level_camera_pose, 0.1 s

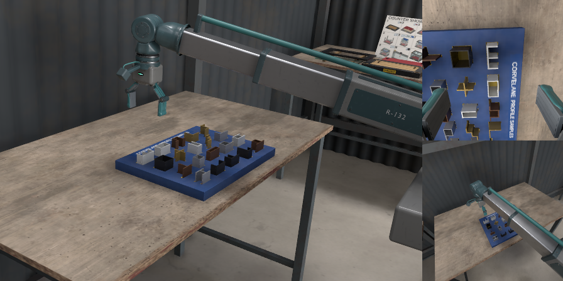R -152 436 1341, 0 100 0, -84 0 54, 96. Base. Camera 1465, 2 36 93, 100 -6 0
R462609585500600500416500554096 B500500500

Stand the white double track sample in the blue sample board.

done
